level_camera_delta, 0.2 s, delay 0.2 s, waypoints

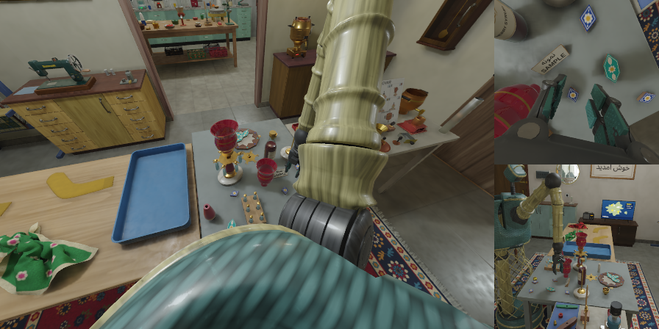R 245 683 545, 1 100 1, 80 0 -61, 47. Base. Head -48 49. Camera 817, 0 76 65, 100 0 0

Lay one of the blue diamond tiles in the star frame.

R474569455499498501500 B500500500 E501500
